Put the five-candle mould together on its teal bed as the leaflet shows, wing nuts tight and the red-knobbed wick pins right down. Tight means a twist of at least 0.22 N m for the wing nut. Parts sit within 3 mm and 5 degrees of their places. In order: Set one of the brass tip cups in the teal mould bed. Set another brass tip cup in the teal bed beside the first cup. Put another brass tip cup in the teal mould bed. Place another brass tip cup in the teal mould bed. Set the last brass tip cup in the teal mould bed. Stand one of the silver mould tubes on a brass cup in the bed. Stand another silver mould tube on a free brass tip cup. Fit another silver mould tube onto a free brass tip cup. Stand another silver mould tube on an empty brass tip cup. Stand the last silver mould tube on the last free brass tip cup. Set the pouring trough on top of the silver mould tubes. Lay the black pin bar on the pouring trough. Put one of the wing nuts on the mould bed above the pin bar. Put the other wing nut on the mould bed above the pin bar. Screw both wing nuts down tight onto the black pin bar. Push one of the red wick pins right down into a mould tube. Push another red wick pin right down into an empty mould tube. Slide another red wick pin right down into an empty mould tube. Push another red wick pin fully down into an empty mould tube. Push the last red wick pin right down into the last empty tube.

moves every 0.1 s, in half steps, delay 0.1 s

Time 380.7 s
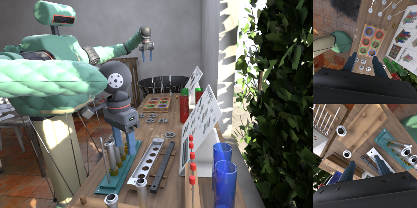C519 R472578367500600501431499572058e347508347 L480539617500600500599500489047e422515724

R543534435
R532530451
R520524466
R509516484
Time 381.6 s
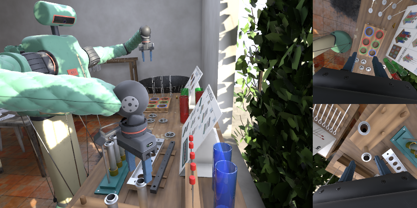C519 R482588353500600500431500572058e357509348 L480538617500600500599500490047e421515724

hold
R497514505
R497532509
R497542509
R497542505e522504503
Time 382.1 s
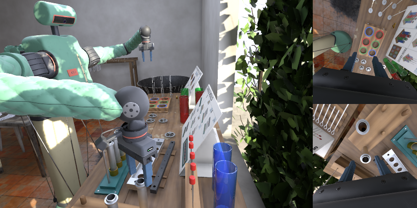C519 R482592354500600500431500572058e358510348 L480538617500600500599500490047e421515724

R497532503e522502503
R499516503
hold
R498498501
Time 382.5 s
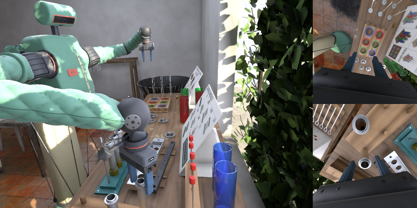C519 R482599355500600500431500572058e359511348 L480539617500600500599500490047e421515724

R498496501500500500465
hold
hold
hold
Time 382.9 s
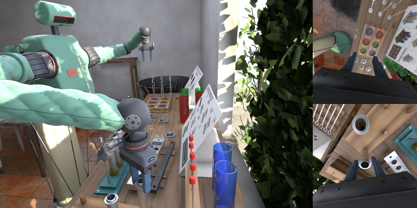C519 R482599355500600500431500572035e359511348 L480538617500600500599500490047e421515724

hold
hold
R498478501
R499456503
R497434505
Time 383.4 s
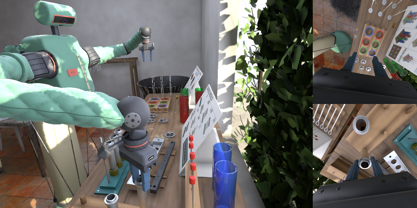C519 R482596355500600500431500572034e359511348 L480538617500600500599500490047e421515724

R494424513
R487418532
R480420553e496480501
R474428574e494476502
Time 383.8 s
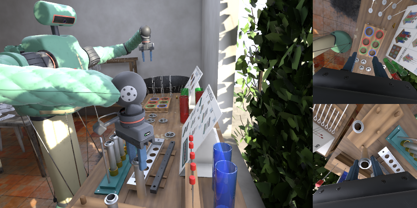C519 R481581359500600500431500572034e356509348 L480538617500600500599500490047e421515724

R469432589
R468436593
R467434596
R466436594
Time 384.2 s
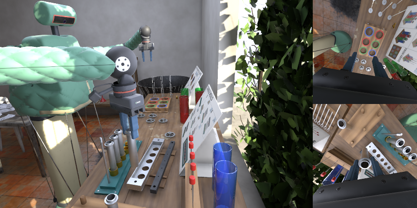C519 R475569375500600499431501572034e352505348 L480538617500600500599500490047e421515724

R467434596e508474504
R467438596
R466440600
R464452601
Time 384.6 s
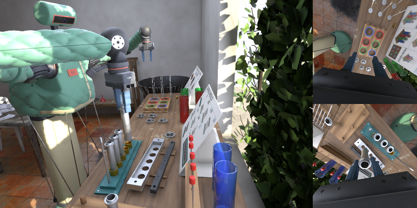C519 R468554398500600499431501572034e351501348 L480538617500600500599500490047e422515724

R462464606
R462480608e534476508
R462494608e539472510
R464518601e543484509
